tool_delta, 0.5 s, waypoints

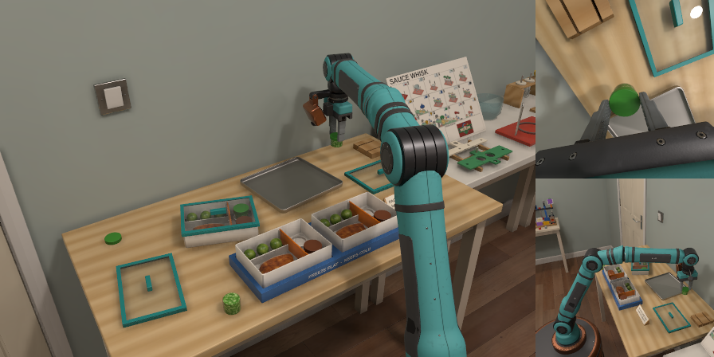R 199 694 1445, 0 100 0, 35 0 -94, 45. Base. Camera 812, -2 51 86, 100 4 0

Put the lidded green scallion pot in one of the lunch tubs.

R454705488499500541497 B500500500
